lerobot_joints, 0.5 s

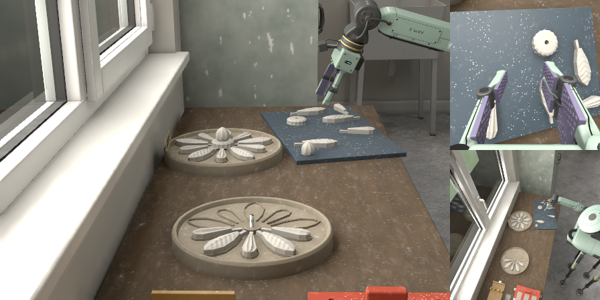R joints 93 94 -71 109 -90 84 -4, 679 -293 108, 42 -4 -91, 33 -92 19, 50. Torso joints 618. Base. Camera 269 1576 582, 34 -89 -31, -94 -35 -3
{"j1.pos": 93.1, "j2.pos": 93.5, "j3.pos": -70.7, "j4.pos": 109.5, "j5.pos": -89.7, "j6.pos": 83.8, "j7.pos": -4.5, "grip.pos": 41, "t1.pos": 618.0, "forward.pos": 0.0, "left.pos": 0.0, "turn_left.pos": 0.0}

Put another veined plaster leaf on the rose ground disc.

{"j1.pos": 94.4, "j2.pos": 86.5, "j3.pos": -71.4, "j4.pos": 92.9, "j5.pos": -82.1, "j6.pos": 84.4, "j7.pos": -22.7, "grip.pos": 41, "t1.pos": 618.0, "forward.pos": 0.0, "left.pos": 0.1, "turn_left.pos": 0.0}
